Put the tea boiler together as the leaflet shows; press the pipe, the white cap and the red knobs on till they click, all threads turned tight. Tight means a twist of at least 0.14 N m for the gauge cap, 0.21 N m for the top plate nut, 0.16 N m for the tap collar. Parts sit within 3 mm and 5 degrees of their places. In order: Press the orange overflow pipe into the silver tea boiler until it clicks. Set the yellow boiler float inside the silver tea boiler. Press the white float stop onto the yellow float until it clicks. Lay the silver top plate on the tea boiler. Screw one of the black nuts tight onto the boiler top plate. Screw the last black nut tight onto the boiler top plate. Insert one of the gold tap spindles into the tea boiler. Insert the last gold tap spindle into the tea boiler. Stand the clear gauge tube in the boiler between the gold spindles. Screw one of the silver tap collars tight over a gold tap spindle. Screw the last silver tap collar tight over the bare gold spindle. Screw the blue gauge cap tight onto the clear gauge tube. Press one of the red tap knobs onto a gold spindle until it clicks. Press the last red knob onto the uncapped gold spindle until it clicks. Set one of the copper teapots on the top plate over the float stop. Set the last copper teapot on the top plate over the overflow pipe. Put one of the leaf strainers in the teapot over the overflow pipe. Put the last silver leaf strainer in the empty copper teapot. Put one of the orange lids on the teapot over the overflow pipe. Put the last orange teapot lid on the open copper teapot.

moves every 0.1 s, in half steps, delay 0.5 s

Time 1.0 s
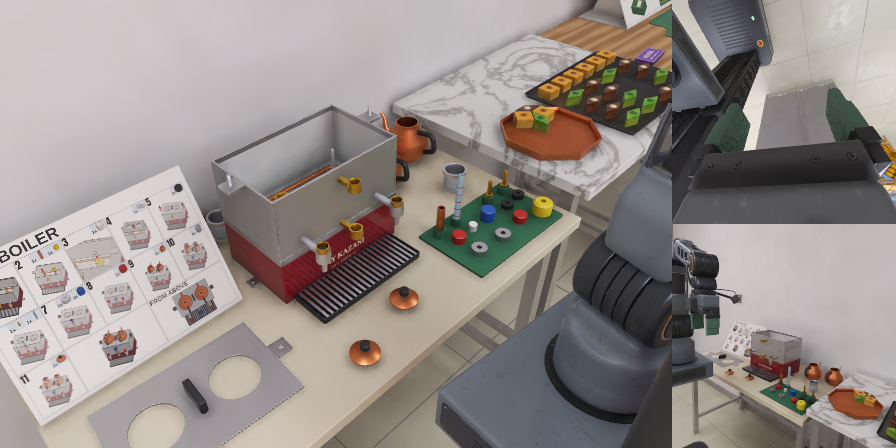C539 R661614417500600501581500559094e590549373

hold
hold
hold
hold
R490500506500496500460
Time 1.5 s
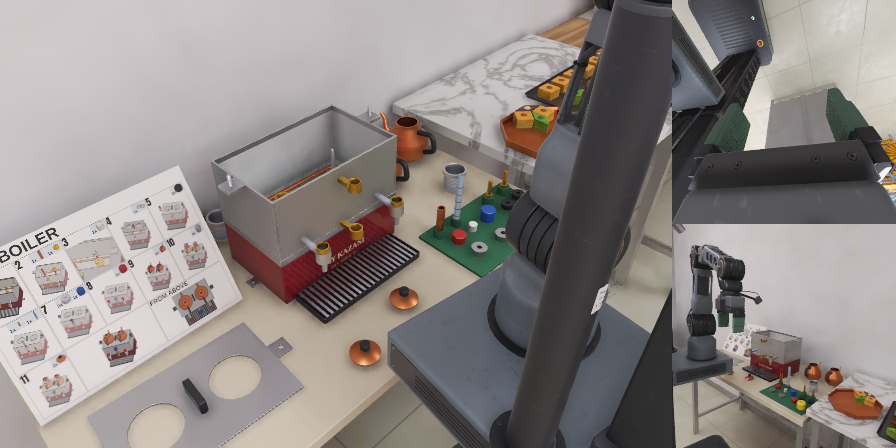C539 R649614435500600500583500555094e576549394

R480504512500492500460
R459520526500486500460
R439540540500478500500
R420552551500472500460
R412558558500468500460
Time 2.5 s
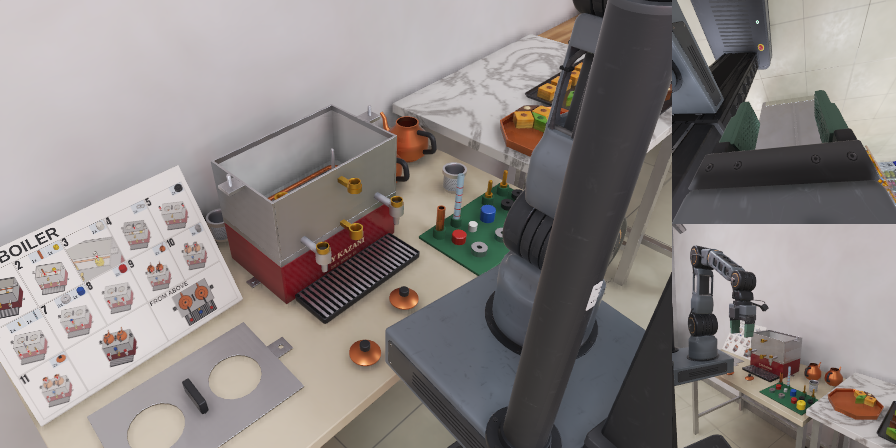C539 R633624445500600500571500570063e570548394

R408560561501468503500
R408562561501466503500
R408562561502466501500
R408562561502466501500
R408560561502466501500
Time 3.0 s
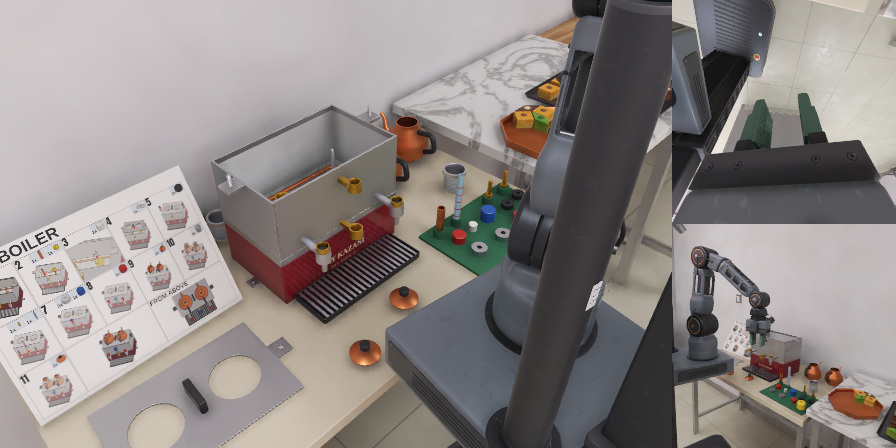C539 R607641461501600500545500589034e569548396

R407562562500466500500
R407562562500466500500
R407562562501466503500
R410562561501468503500
R415564560502470501500
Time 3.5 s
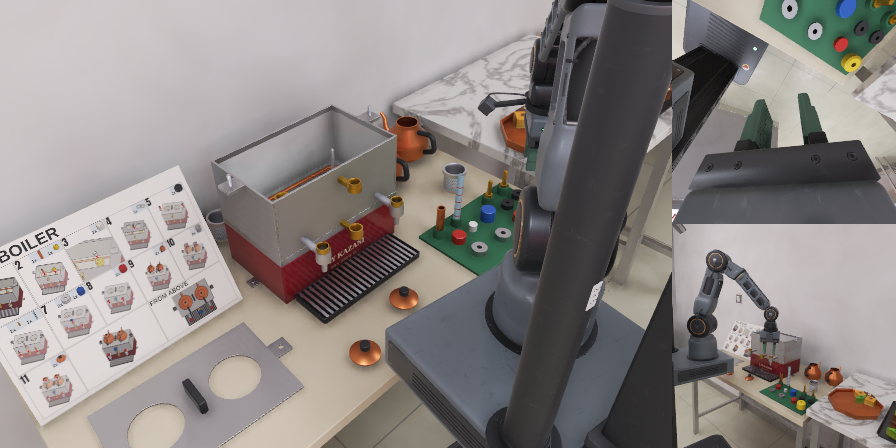C539 R581658477500600500514500599034e571551412

R423570553502472501500
R448576536502480501500
R472576519502490501500
R489558508
R498538504
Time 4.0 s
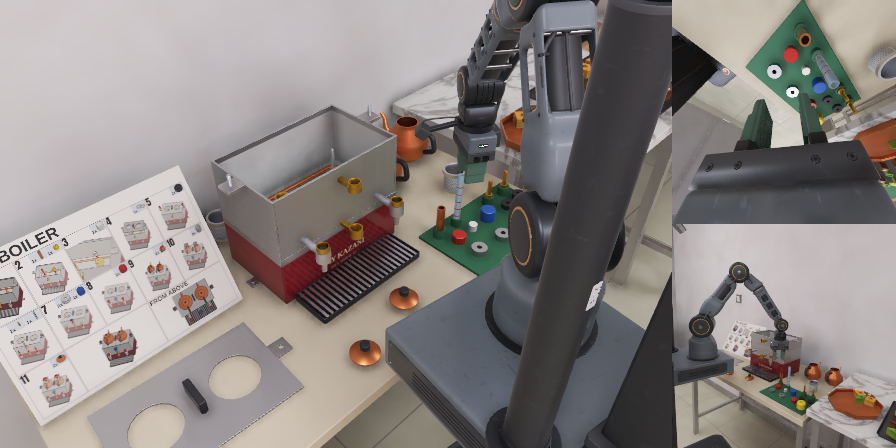C539 R556675493500600499483501599034e563561434

R502520501
R502510501
hold
hold
hold
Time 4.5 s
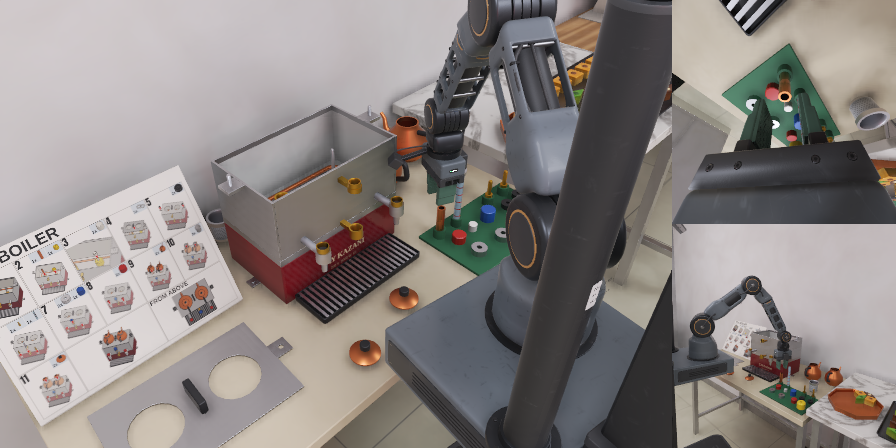C539 R546693499500600500471500596034e556574449

R502510501
R504522500
R504534500
R503540499
R500536500
R500526500
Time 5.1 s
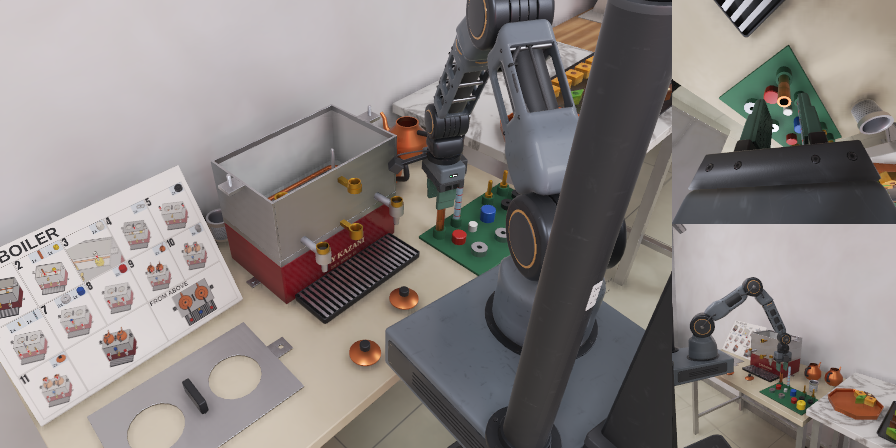C539 R546695499500600500471500596034e555576450

R500514500
hold
hold
hold
R500500500499500502466
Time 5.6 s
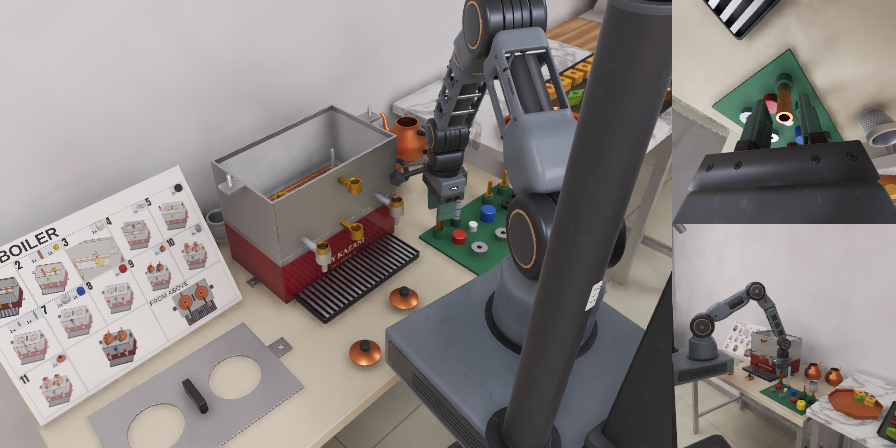C539 R547704499500600500471500596034e555582455

hold
hold
hold
hold
hold
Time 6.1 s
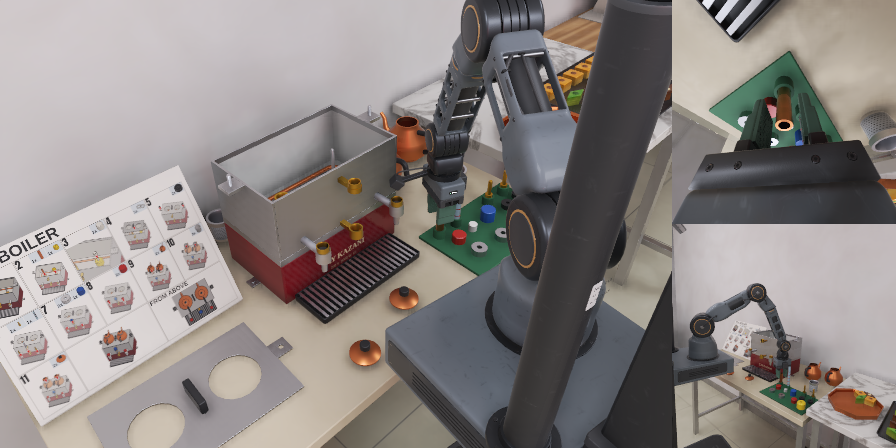C539 R547705499500600500471500596034e555583455

hold
hold
R500498500
R500494500
R500486500
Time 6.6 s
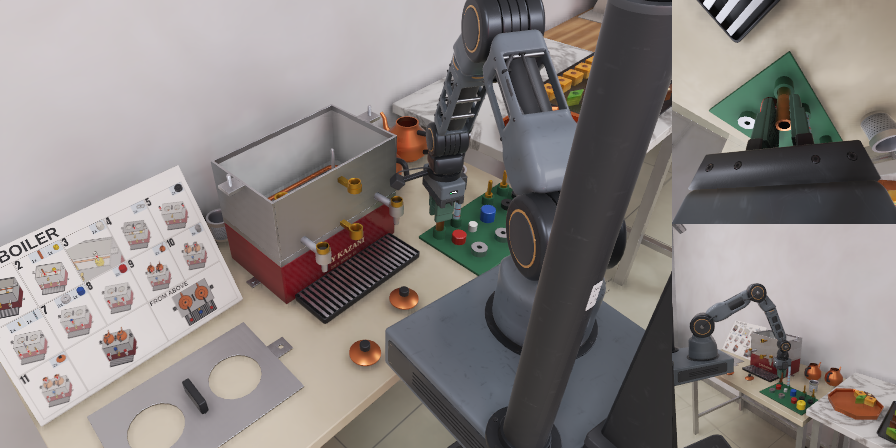C539 R547706499499600500471500596016e555583456

R500478500
R500458500
R500430500
R500404500
R500386500
R496378500498498499500
R486378497498496499500
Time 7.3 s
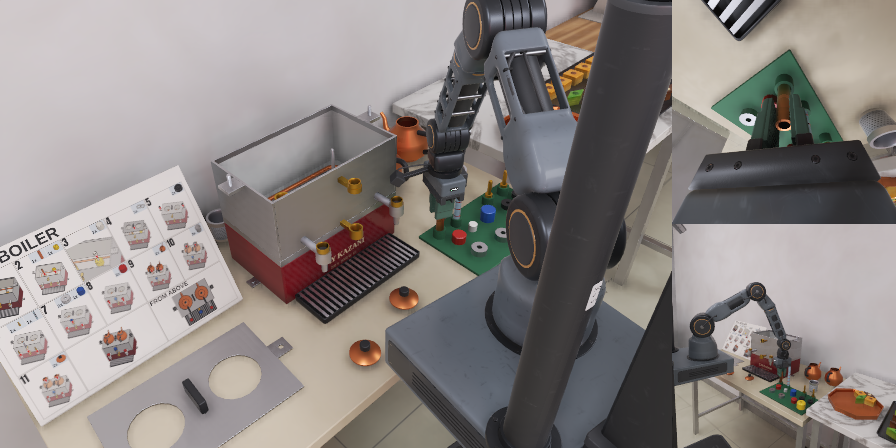C539 R547703499499600500471500596016e555581454

R468382497500494500500
R449388494500490500500
R429400490498484499500
R413414486500482500500
R401428487500480500500
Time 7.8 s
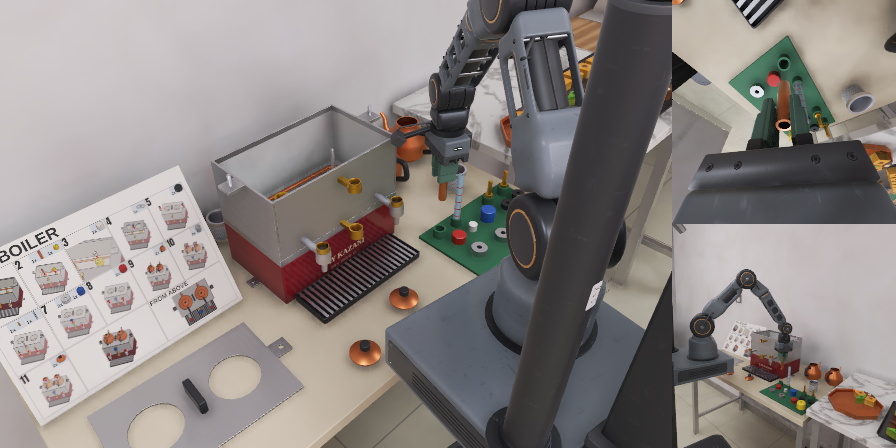C539 R546676499500600500471500596016e558566440

R395436486500478500500
R388450485499476502500
R383464482499476502500
R379482482500476500500
R376498483500474500500
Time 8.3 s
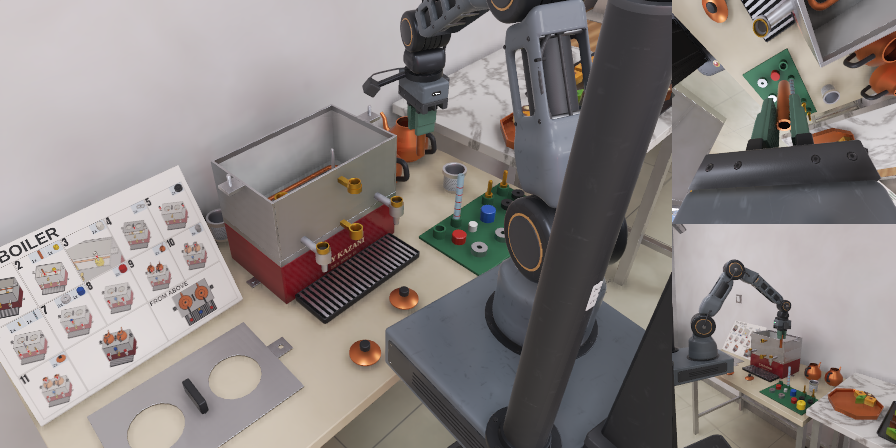C539 R530647497500600500460500592016e555557425

R379514482499474502500
R380528483499476502500
R387542484500478500500
R399558486502480501500
R427574489501484503500
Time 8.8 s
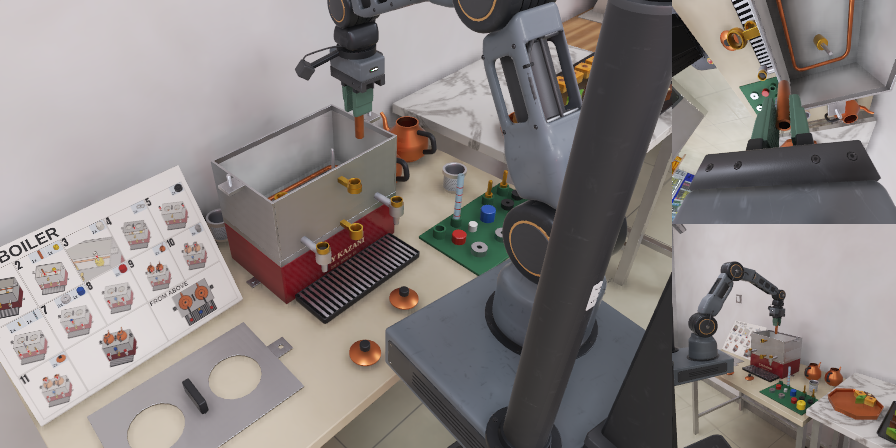C539 R499634492500600500440500580016e544559424

R460584495499490502500
R484576501
R497554501
R500530500
R502514501
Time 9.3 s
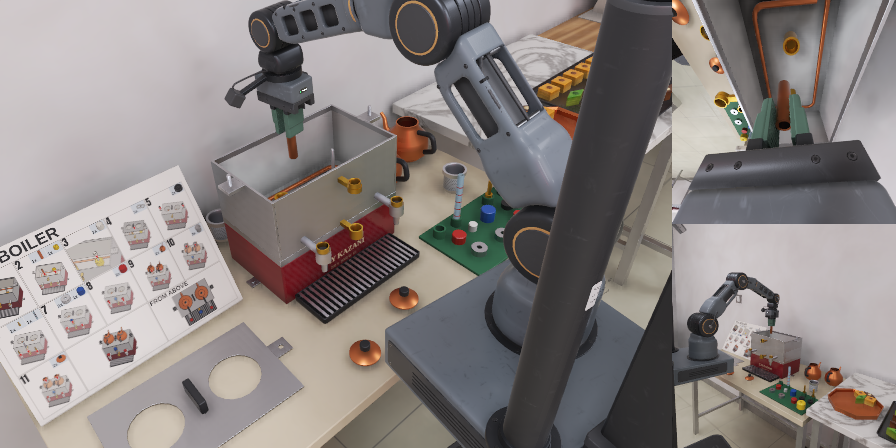C539 R468643486501600500424501565016e527571430

hold
hold
R500500500
hold
hold
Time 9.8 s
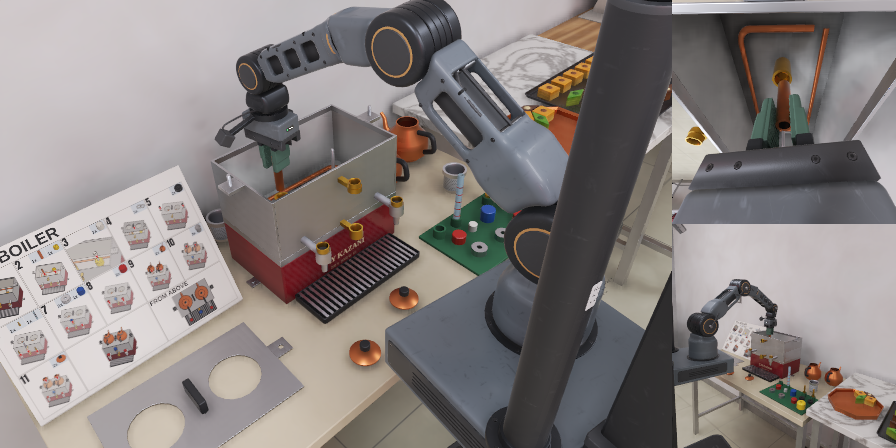C539 R462660485500600499421501562016e521578433

R504500497
R505502496
R504504497
R501508498
R501512498
R501512498
R500516500
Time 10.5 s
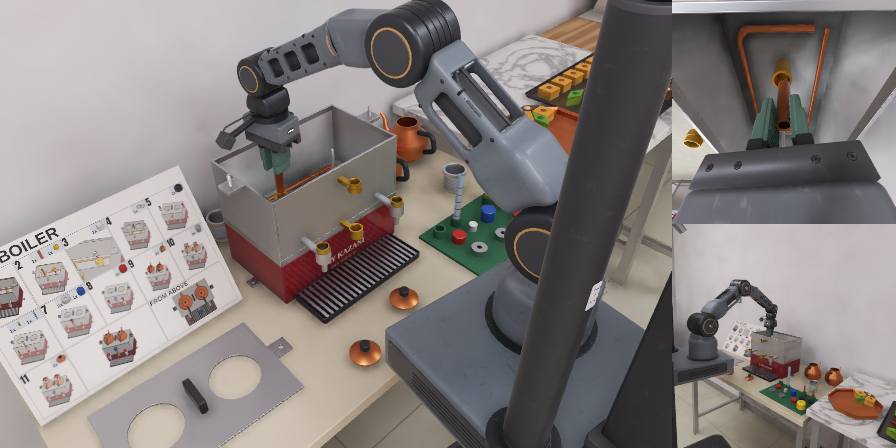C539 R462661485500600499421501562016e521578433

R500520500
R500520500
R500516500
R500514500
R500514500
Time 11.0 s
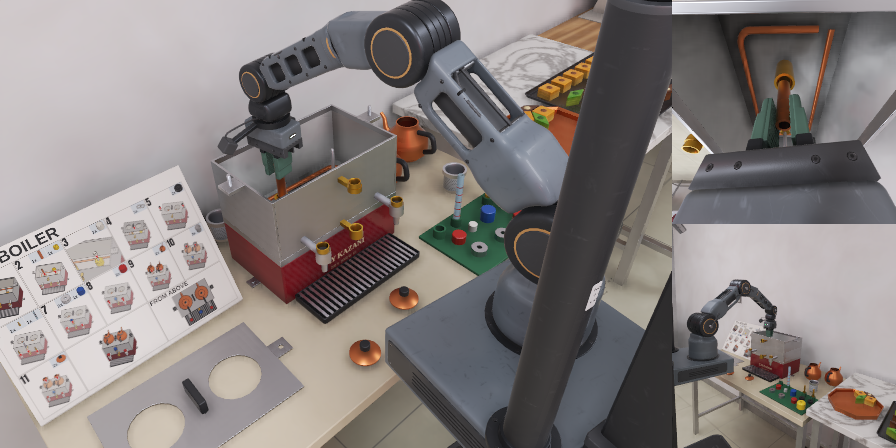C539 R463663485500600499421501562016e521579433

R502518501
R502524501
R502530501
R500532500
R500534500
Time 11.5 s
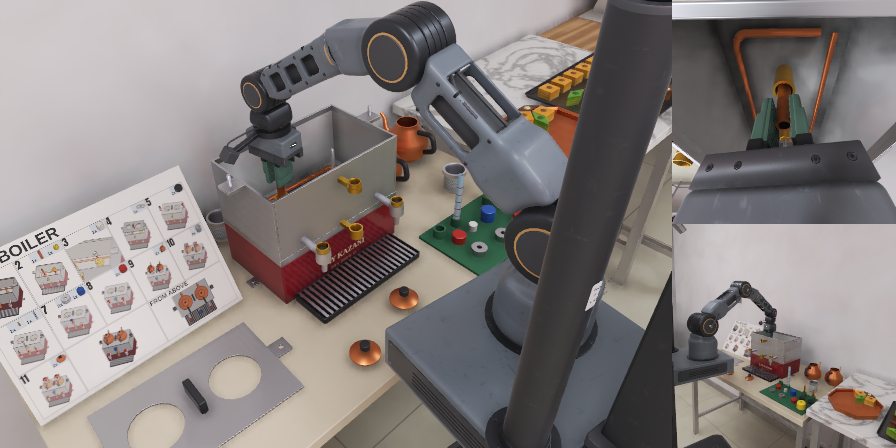C539 R463668485500600499421500562016e519580434

R500532500
R502524501
R502516501
hold
hold
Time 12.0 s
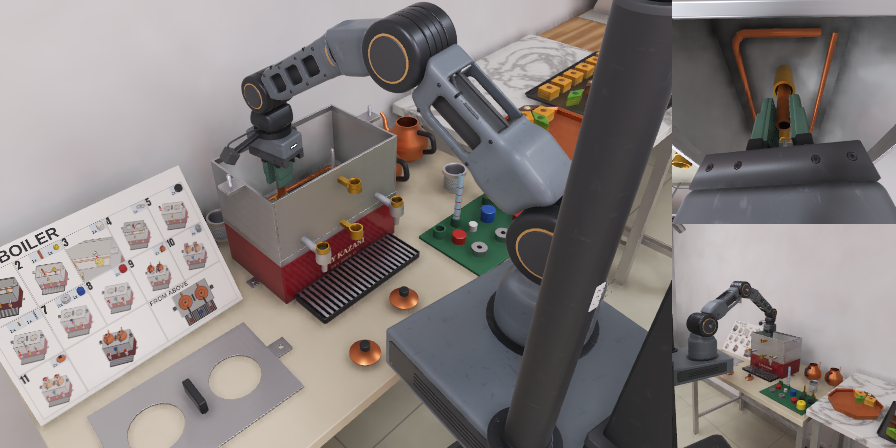C539 R463668485500600500421500562016e519581434

R501508498498500499510
R500502500499500497509
R500500500
R501498498500500500500
R500486500
R500472500
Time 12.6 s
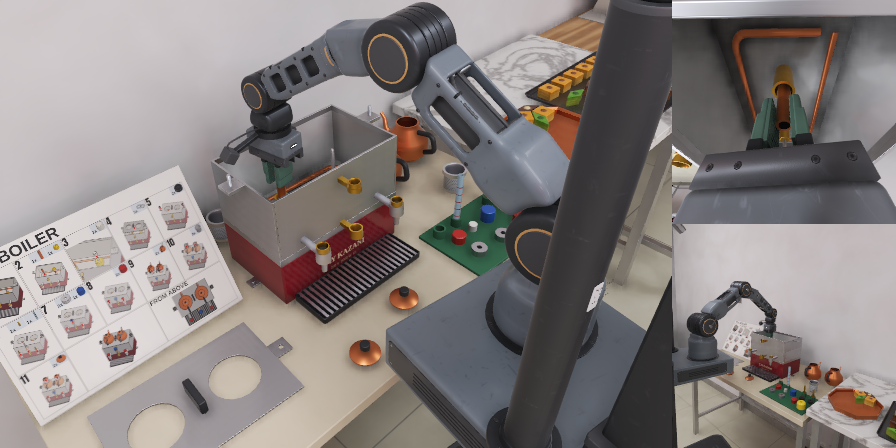C539 R463668485500600500421500562016e519581434

R501466498
R501470498502500501500
R501484498
hold
R500500500
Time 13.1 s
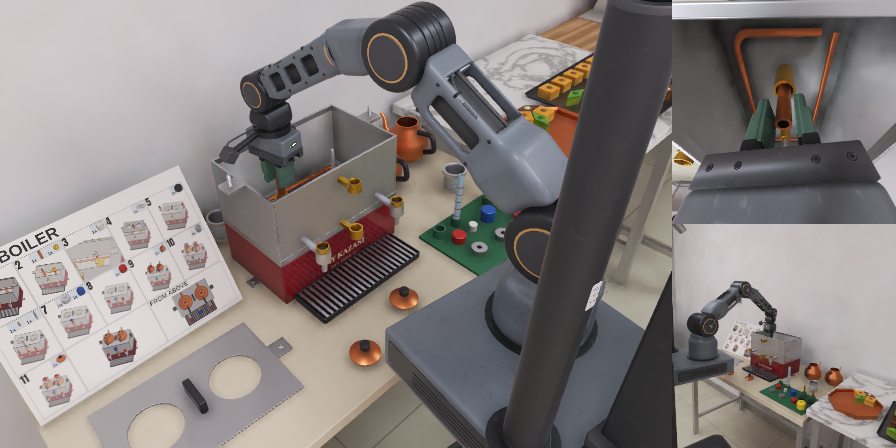C539 R463667485500600499421501562025e520580434

hold
R500500500500500500475
hold
hold
hold
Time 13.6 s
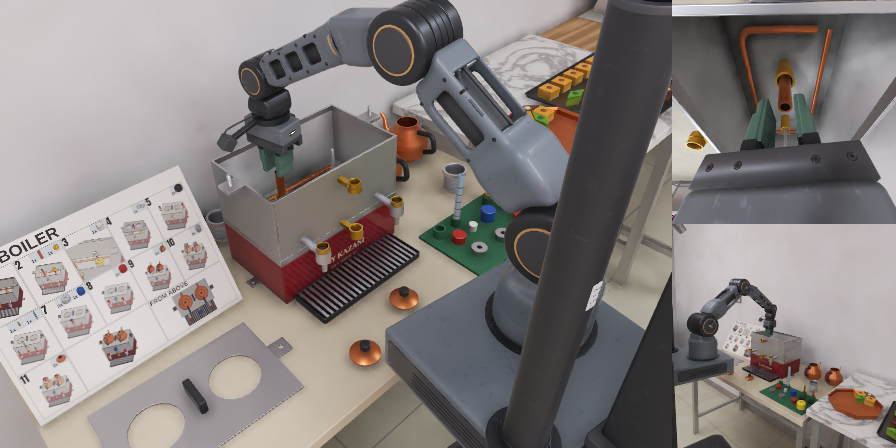C539 R463661484500600500421500562025e521577432

hold
hold
hold
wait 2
R502504501
R501510503
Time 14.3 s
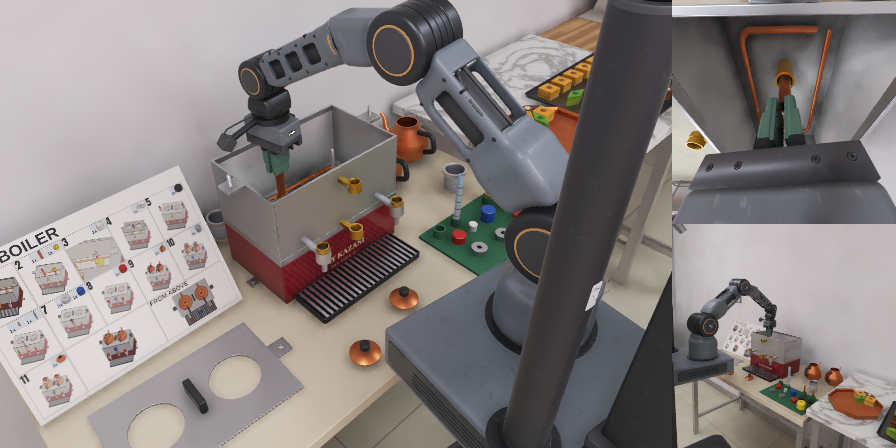C539 R463661484500600500421500562002e521577432

R499514502
R500514500
R501522498
R500530500
R500538500
R501544498
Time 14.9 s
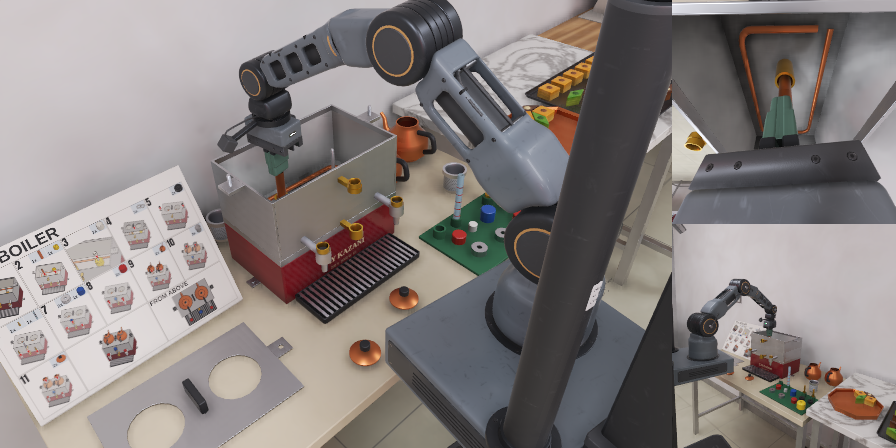C539 R463662485500600500421500562000e521578433

R501546498
hold
R500536500
R500524500
R500512500
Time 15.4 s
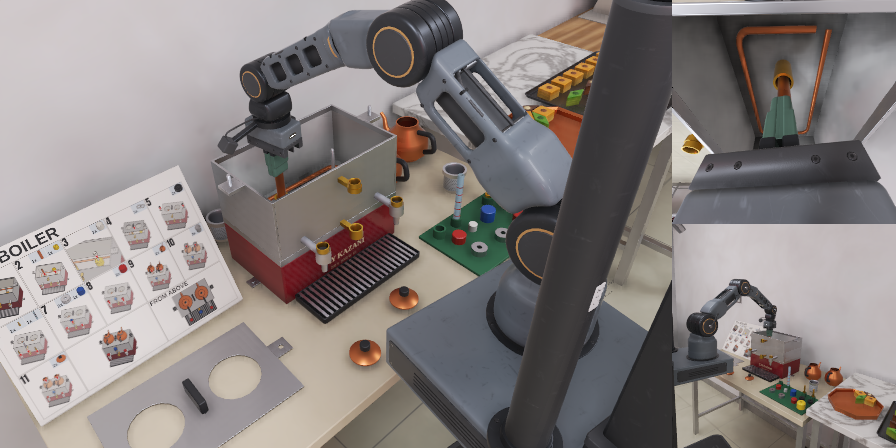C539 R462662485499600501421498562000e521578433

R500500500
R500490500
R500484500
R500486500
R500496500
